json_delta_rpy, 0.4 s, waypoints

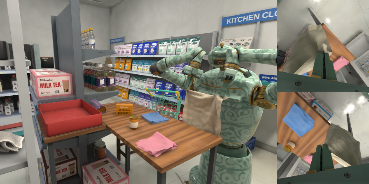R 395 -89 206, 36 0 -93, -77 56 -30, 2. L 400 128 202, 37 0 -93, 78 54 31, 2. Base. Camera 1204 545 374, -57 -80 -20, -82 58 2

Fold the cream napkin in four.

{"right": {"position": {"x": 29.8, "y": -0.8, "z": -7.6}, "rotation": {"roll": -0.1, "pitch": 2.1, "yaw": 0.2}, "grip": 0.00}, "left": {"position": {"x": 29.8, "y": 0.6, "z": -7.5}, "rotation": {"roll": 0.3, "pitch": 1.9, "yaw": -0.3}, "grip": 0.00}, "base": {"forward": 0.0, "left": 0.2, "turn_left": 0.0}}
